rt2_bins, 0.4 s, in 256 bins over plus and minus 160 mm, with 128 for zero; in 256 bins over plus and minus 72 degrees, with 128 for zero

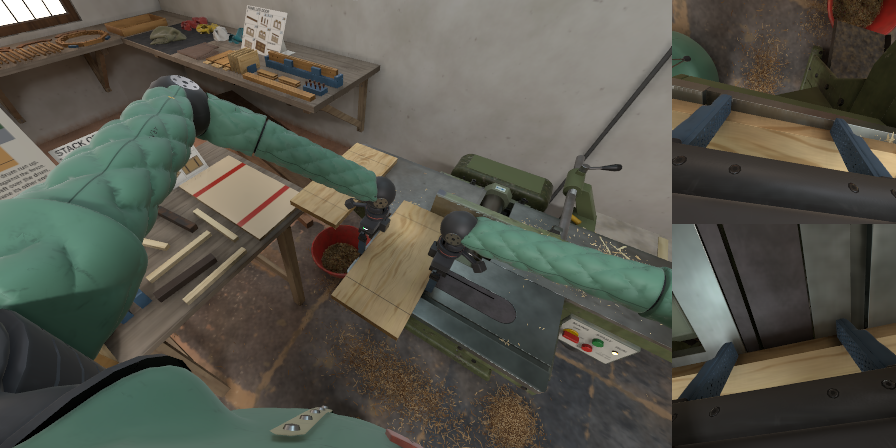R 638 -153 851, -1 -1 -100, -94 33 0, 109. L 714 64 852, 0 2 -100, 94 -33 0, 110. Base. Head 16 49. Camera 142 19 1580, 63 18 -76, 27 -96 0

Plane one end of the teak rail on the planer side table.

0 125 127 143 128 128 157 1 77 135 143 128 127 158 0 128 128 128 128 128
